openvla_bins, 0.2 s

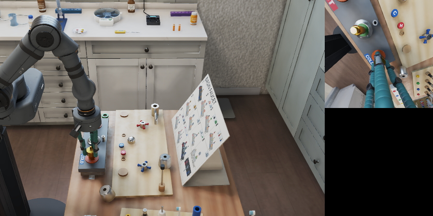R -284 171 1413, -4 80 60, 94 -18 30, 35. Base. Camera 1093, 4 -80 -60

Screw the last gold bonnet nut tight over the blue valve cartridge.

127 129 129 128 128 128 51 128 128 128
